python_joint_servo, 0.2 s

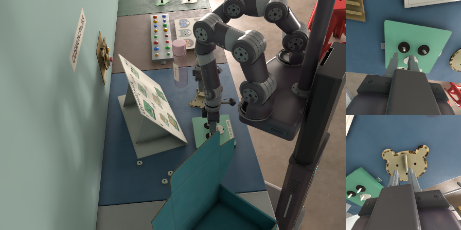R joints -21 38 37 81 0 23 3, 432 -49 85, -1 0 -100, 30 -96 0, 26. L joints -4 19 51 122 -2 -13 42, 250 174 89, 0 -1 -100, 58 -81 1, 29. Torso joints 877. Base. Camera -261 1121 1229, 44 -57 -70, -83 -56 -6
right.servo_j([-0.361, 0.666, 0.653, 1.422, 0.003, 0.404, 0.059])
right.gripper.move(0.026)
left.servo_j([-0.066, 0.334, 0.892, 2.132, -0.041, -0.221, 0.728])
left.gripper.move(0.029)
torso.move(0.877)
base.move(0.000, 0.000, 0.000)

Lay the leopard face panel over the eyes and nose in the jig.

right.servo_j([-0.341, 0.674, 0.654, 1.418, 0.006, 0.400, 0.105])
left.servo_j([0.200, 0.342, 0.872, 2.096, -0.002, -0.170, 0.406])
